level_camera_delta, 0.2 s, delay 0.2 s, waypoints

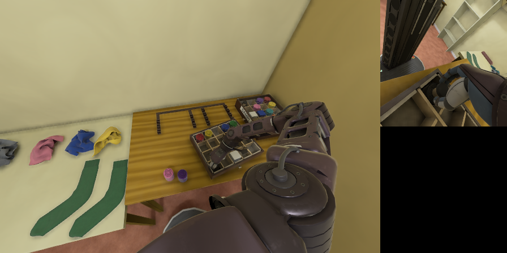R 138 657 269, -2 100 2, -77 0 -63, 33, tips 12 18 104, 20 62 105, 6 63 105, -9 35 47, -18 35 43. Base. Camera 1547, 0 78 63, 100 0 0

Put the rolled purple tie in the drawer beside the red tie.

R500494501500500500504t500497500i500500500m500501500r500499505l500499504 B500500500
